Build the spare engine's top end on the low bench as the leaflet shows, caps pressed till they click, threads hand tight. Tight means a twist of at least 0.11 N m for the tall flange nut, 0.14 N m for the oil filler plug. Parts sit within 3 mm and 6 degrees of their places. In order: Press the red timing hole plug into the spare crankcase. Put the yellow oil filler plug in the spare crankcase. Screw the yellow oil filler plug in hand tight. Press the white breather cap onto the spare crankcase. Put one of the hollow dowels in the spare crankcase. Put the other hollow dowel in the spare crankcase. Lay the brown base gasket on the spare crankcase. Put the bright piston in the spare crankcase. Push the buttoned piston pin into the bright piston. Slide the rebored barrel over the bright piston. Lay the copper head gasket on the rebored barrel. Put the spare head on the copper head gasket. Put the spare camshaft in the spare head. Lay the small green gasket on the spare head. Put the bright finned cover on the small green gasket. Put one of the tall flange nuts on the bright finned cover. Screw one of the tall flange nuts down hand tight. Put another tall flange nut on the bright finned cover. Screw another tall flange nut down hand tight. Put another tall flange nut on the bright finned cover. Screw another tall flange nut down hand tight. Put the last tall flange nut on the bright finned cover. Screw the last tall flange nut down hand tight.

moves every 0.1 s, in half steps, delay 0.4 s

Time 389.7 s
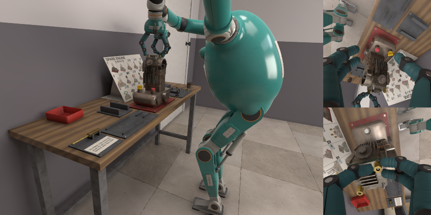C520 R498525548500600501585500447012t500485630i512513630m488514631e533478613 L492519482500597525400500500063t500541645i512461647m488461647e534458405

hold
R500500500500504500500t500505500i500495500m500494499
R500500500500508500500
R501500498502512501500t500505500m500499499
R500502500502522501500t500499500i500495500m500500499
R503502500500550500500i500495500
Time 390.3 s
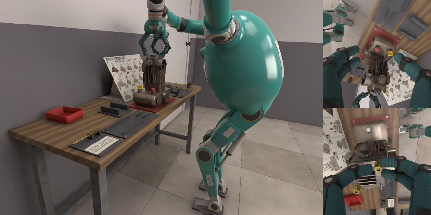C520 R498525548500600501587500451011t500485630i512513630m488514631e533478613 L492519482500597525400500500063t500541645i512461647m488461647e534458405

R504500498500576500500t500503498i500498499m500496498
R503500497500588500500e503486503
R503500497500590500500t500504498
R501500496500592500500i500500499m500495498
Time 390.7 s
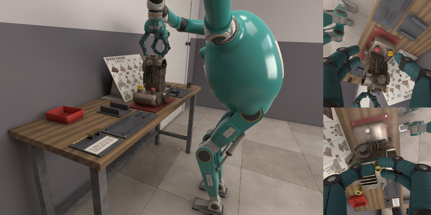C520 R498526548500600502582501443005t500489630i512508630m488513631e533478613 L492519482500597525400500500063t500541645i512461647m488461647e534458405

R501502496500588500500t500505497i500499499m500494498
R500502497500578500500
R500500497500566500500i500499499
R500500497500560500500t500506496i500498499m500493497
